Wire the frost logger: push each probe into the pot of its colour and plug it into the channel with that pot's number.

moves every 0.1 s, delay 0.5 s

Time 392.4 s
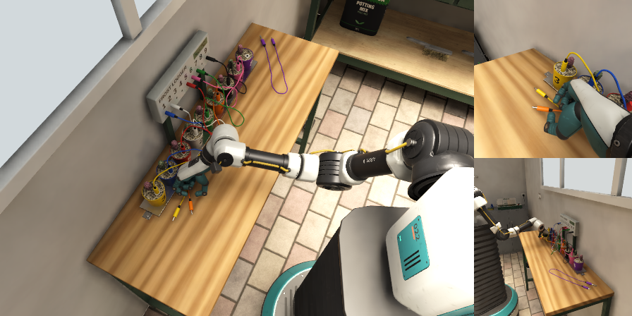C560 R464761365499590456400500503011t517529606i517566608m506543574r490540566l479539560e566723366

R501505498
R501502499
Rt500501500i501497499r500501499
Rt500504498i501494497m501500497r500500497l500501498
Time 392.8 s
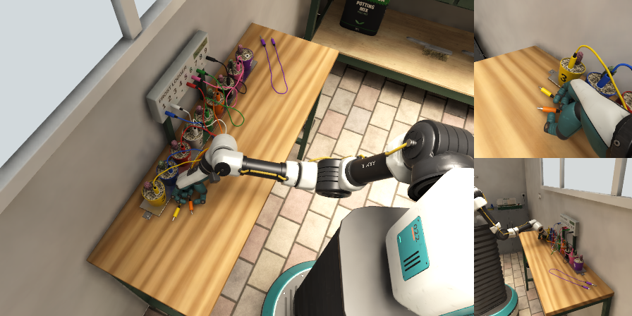C560 R463766363498590456400500503011t517529606i517566608m506543574r490540566l479539560e566723364

Rt500507497i501491496l501500497
Rt500500501i500499501m500500501r500500501l500500501
Rt500501502i500498502l500500502
Rt500497502i500502502
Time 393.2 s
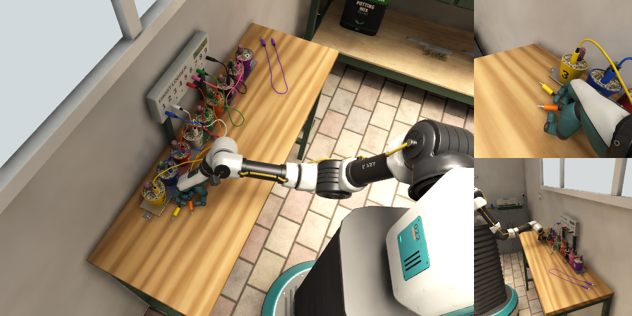C560 R463768363498590456400499503011t518529606i517566608m506543574r490540566l479539560e566723363

Rt500507498i501492497m500500499r500501499l500501499
Rt501515493i503485492m500500497r500500497l501500497
Rt502519489i504482489m500500497l501500497
Rt502519489i504483490m500500497r500500497l501500497
